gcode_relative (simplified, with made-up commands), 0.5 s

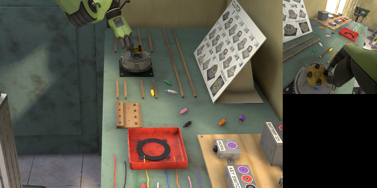R 345 -500 106, 12 -27 -96, -93 -37 -1, 3, tips 8 34 123, 15 61 125, 6 43 74, -10 41 66. Base. Camera -1148 -604 814, 85 3 -53, 5 -100 3

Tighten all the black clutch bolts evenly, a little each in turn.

G91 G1 X2.3 Y-2.5 Z14.0 A11.0 B7.6 C33.4 S7.8
M100 (thumb) -1.0 -0.5 0.1
